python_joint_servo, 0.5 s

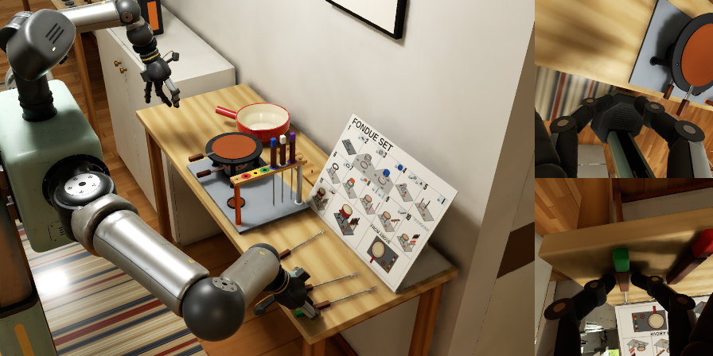R joints 93 77 -124 124 -31 -39 32, 510 -369 18, 58 -1 -81, 7 100 4, 16, tips 0 -19 145, 23 102 129, 0 16 146, -23 103 129. L joints 138 82 -130 107 -76 16 -137, 488 425 202, 24 -24 -94, 25 -92 30, 21, tips 0 20 145, 23 -103 129, 0 -19 147, -23 -102 129. Torso joints 721. Base. Camera -67 -1207 1135, 39 71 -59, 87 -49 -1
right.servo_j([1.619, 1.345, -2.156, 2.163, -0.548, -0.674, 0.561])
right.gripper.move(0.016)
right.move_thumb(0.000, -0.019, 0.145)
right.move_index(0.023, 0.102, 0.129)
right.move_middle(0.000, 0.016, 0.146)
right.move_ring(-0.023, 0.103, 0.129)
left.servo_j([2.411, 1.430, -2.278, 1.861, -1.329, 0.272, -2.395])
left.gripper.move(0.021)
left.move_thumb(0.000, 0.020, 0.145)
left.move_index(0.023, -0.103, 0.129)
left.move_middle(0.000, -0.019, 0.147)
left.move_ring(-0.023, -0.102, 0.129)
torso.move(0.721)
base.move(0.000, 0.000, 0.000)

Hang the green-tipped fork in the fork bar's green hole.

right.servo_j([1.619, 1.342, -2.157, 2.158, -0.551, -0.664, 0.565])
right.gripper.move(0.000)
right.move_thumb(0.000, -0.013, 0.144)
right.move_index(0.023, 0.101, 0.131)
right.move_middle(0.000, 0.007, 0.145)
right.move_ring(-0.023, 0.101, 0.131)
left.servo_j([2.411, 1.429, -2.278, 1.860, -1.328, 0.273, -2.396])
left.move_thumb(0.000, 0.021, 0.145)
left.move_index(0.023, -0.102, 0.130)
left.move_middle(0.000, -0.018, 0.147)
